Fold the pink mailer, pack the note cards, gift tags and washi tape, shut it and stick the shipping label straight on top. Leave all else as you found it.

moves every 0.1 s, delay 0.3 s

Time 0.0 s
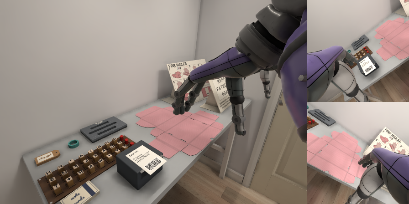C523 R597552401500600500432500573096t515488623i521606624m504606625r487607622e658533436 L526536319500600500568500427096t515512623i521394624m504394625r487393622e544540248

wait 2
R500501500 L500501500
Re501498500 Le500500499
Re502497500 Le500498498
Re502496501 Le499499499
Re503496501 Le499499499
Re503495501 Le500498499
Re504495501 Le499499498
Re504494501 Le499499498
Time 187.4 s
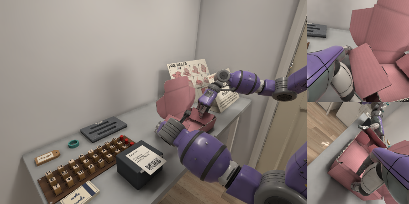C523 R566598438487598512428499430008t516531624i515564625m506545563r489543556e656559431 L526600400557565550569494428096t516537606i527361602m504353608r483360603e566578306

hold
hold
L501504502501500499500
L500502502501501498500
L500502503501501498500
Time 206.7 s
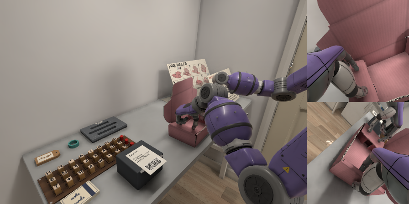C523 R566602438489598515432503427002t514534623i516556623m507546560r490543556e654559431 L536591402512598518580501440029t517484624i516424625m506457573r490460565e561576311

R502496502498500501500
R501495502499499501500t500499500i500499500m500499501r500499501
R500496501499499501500i501497499
Rm500500501r500500501
Ri501495498
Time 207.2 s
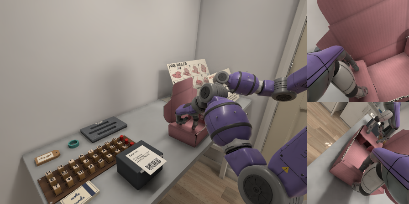C523 R566600438488599512432500427006t514533623i516561624m507546561r490543556e656559431 L536591402512598518580501440029t517484624i516424625m506457573r490460565e561576311

hold
Rt501499502i499503501m500498512r500497510
Rt501501501i499504501 Lt498504500i499494500m500500501
Rt501502501i499504501r500498508 Lt498503500i499495500r500500501
Rt500505500 Lt498502500i499497500m500500501
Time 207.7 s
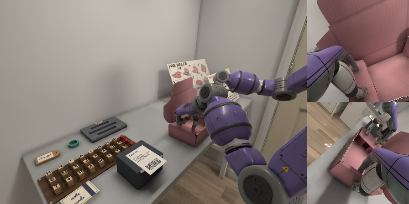C523 R566599438487599511432499426007t514532623i516562624m507545564r490542558e656559431 L536591402512598518580501440029t517484624i516424625m506457573r490460565e561576311

Rt500504500i499501500 Lm500500501
Rt500504500 Li499496501
Rt501506498i501493498 Li498496501
Rt503521491i504477492m500500498r500500497 Lt497502501i498495501
Rt505534482i507464484m500500497 Lt497503501i498494501
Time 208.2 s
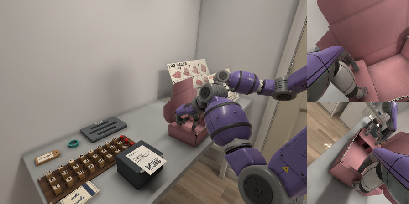C523 R566599438487599511432499426006t515535625i515568625m507543573r490540566e656559431 L536591402512598518580501440029t517484624i516424625m506457574r490460566e561576311

Rt505537479i506465482r500500497
Ri506470484m500500497r500500497 Lt496504500i498493500
Rt505535480m500500497r500500497 Li498492500
Rm500500497r500500497
Ri506470484m500500497r500500497 Lt496505500i498491500
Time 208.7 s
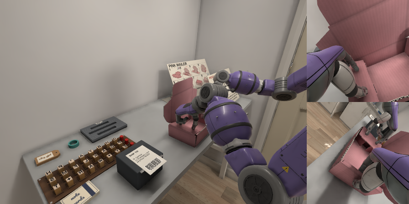C523 R567599438487599511432499426000t515540623i516559623m507544570r490540563e656559431 L536591402512598518580501440029t516484625i515424626m506457574r490460566e561576311

hold
Rm500500497r500501497 Li498490500
Lt496506500
L498508497i499490500
Rm500501498r500501499 L498504497i499489500
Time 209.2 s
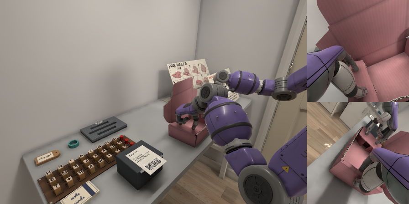C523 R567599438487599511432499427000t515540623i516559623m507544565r490541558e656559431 L536591402512598518580501440029t515484624i515423625m506457574r490460566e562576311

L497501498500500500500t496506500
R498500499 L497498498501501500500t499500500i500499500
Rt506533481r500502499 L495497491502505502500t503482498i502519499m500500498r500500498
L491497485503510504500t505465493i504535494m500500497r500500497
L490498485505513505500t506457486i506542487m500500497r500500497
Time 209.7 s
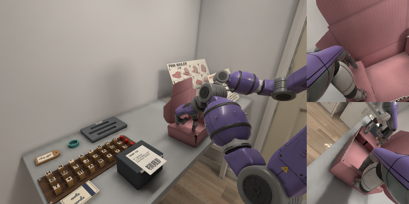C523 R566599438487599511432499426000t515541622i516560623m507545563r490542556e656559431 L535591401512598517579501439040t512490624i514413625m506457574r490460566e561576310

L492499487506514506500t500513502i499490501m500500502r500500502
L493498488506515507500t499530506i497475506
L493499488505516506500t498528506i494475505
L492499487505516506500t499516501
R500501500 L492499487505515506500t500508500
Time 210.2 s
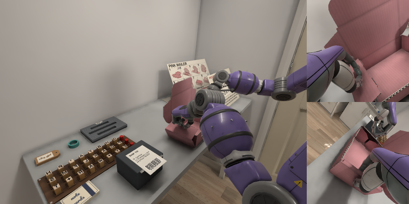C523 R566599438487599511432499426000t515541622i516560623m507545563r490544555e656559431 L530589394506597525560516421024t515480624i517425626m506457574r490460566e556573295

L494500489506515506500
L494501490506516506500t500499500
L494501490505516506500t500496500
L494501490505515506500
L495501491506515506500t500497500
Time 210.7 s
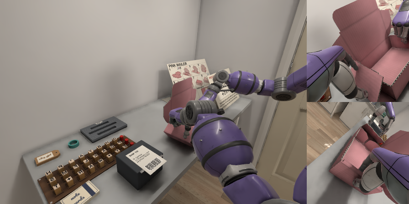C523 R566599438487599511432499426000t515541622i516560623m507545563r490544555e656559431 L526589389504595532534529411037t515490625i515420625m506457574r490460566e548564280

L496502492506516506500
L496503493505516506500
L495504493505515506500
L495504494505515506500
L496503494505515506500
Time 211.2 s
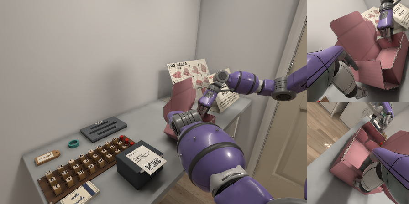C523 R566599438487599511432499426000t515541622i516560623m507545563r490544555e656559431 L523589384503591541500541409032t515486625i515420625m506457574r490460566e540552271

L497502495506516506500
L498503495505515506500
L498502497503509504500
hold
hold
